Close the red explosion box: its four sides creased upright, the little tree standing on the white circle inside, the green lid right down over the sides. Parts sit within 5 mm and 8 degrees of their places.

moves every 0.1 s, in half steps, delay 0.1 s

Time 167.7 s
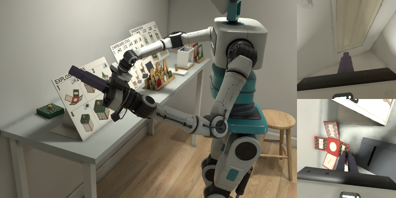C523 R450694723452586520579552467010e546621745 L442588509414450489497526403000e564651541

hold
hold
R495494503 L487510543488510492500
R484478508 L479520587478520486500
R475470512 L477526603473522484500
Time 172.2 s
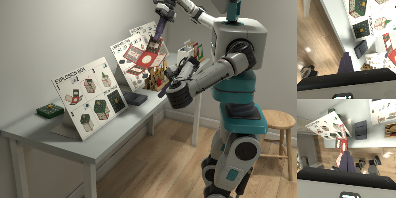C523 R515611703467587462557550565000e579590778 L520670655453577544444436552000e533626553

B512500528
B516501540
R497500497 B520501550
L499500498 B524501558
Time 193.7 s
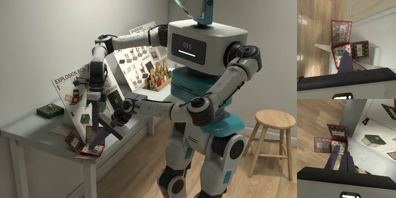C523 R448684590497598483515517597000e451612677 L445697576436576510425435512000e550631530

hold
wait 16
L509484499
L522464497
L535446495
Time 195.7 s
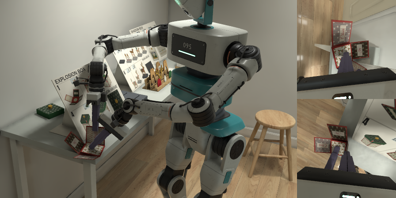C523 R448684590497598483515518597000e451612677 L447694576436576510424435511000e551630527

L551440494e529470457
L562442491e538470454
R500500500500498500500 L569452489e544476456
R496502499502490501500 L562474491
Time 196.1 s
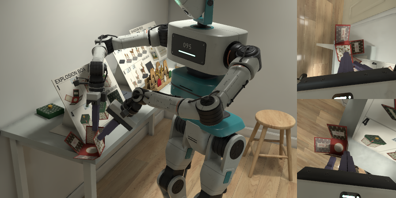C523 R448684590497598483515518597000e451612677 L458682574436576510425435511000e559624518

R491502497504482499500 L551498492
R486500497506474500500 L556516491
R486500497506470500500 L566526490
R487500496508468501500 L569536489
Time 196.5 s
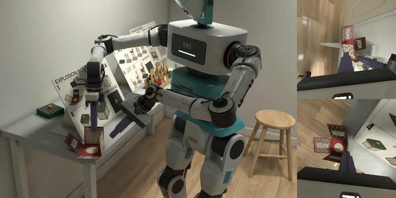C523 R446684590500599486499514599000e451612673 L471683572436576510425435512000e569626513

R485500493508468503500 L562544491
R485500493506468502500 L549542493
R487500494506468502500 L533534496
R488500492508468503500 L517518499
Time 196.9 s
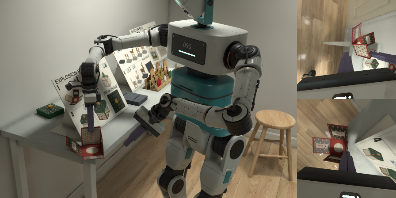C523 R443684588502600491475509596000e451611668 L483691570436576510425435511000e579630511

R489500490508468503500
R489500490507468504500
R490500491507470504500
R492500491505474504500
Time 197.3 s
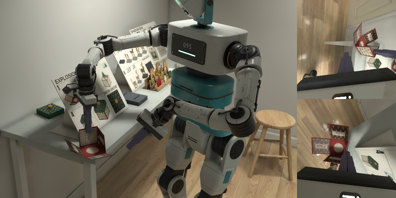C523 R441684586501600497452503588000e452610661 L485693570436576510424435511000e580630511

R494500494503478503534
R495500496501488503500
hold
R500500500500500500500
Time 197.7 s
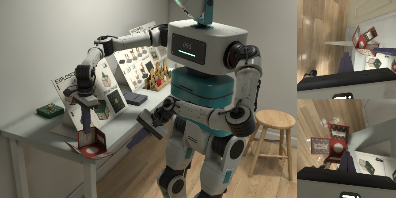C523 R439684585500600500441500581000e452609659 L485693570436576510424436511000e580630511

hold
hold
hold
hold
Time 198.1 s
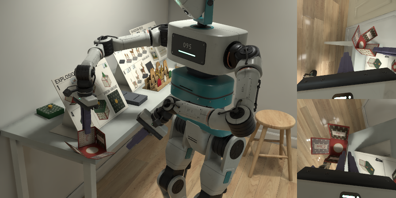C523 R440684585500600500441500581032e452609659 L485692570436576510424436512000e580630511

hold
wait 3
R500496500
R500478500500504500500
R502460501500508500500
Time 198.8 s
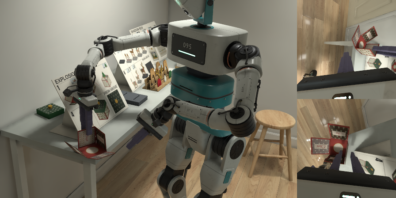C523 R440683585500600500441500581034e452608659 L485693570436576510424436512000e580630511

R508464503500520500500
R513480504500532500500
R514492503500538500500
R514496503500538500500e499494504
